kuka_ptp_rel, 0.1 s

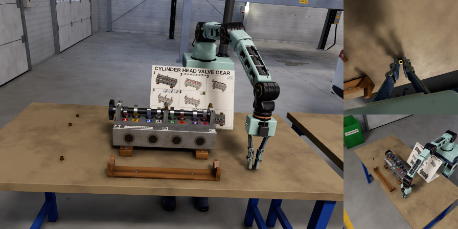R joints -7 78 8 43 -11 53 19, 727 109 831, 10 -1 -99, 9 100 0, 12. Torso joints 446. Base. Camera 1587 -290 1387, -92 8 -39, 5 100 7

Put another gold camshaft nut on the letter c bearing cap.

PTP_REL {A1 1.76, A2 -3.89, A3 1.61, A4 4.65, A5 -0.87, A6 -0.62, A7 -6.60}
GRIP(6.7)
